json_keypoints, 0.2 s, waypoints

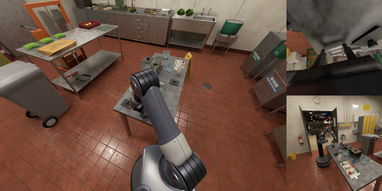R 415 127 26, 2 -65 -76, 100 3 0, 58. Base. Head 6 50. Camera 18 163 759, 64 6 -77, 10 -100 0
{"arm": {"points": [412.6, 205.1, 117.3, 376.6, 125.7, 26.1, 454.4, 128.4, 26.2]}, "base": [0.0, 0.0, 0.000], "head": [0.100, 0.871]}

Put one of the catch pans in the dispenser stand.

{"arm": {"points": [415.2, 199.9, 149.5, 386.2, 121.5, 55.7, 459.8, 129.2, 55.8]}}
